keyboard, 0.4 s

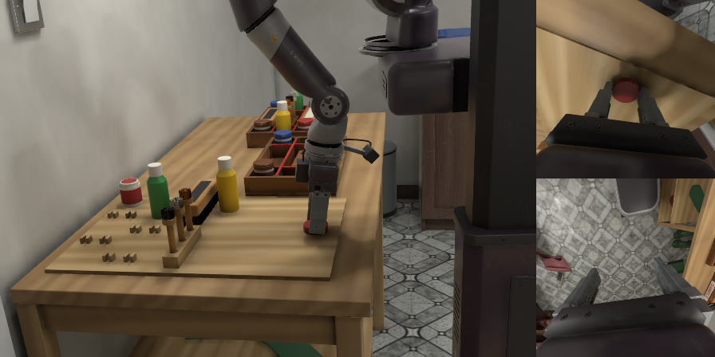R 576 126 1257, 0 100 0, -100 0 9, 94. L 54 454 1039, -15 99 0, 0 0 -100, 45. Base. Camera 480, -3 33 94, 100 8 0

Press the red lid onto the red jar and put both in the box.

L> a9 r19 w4 x10
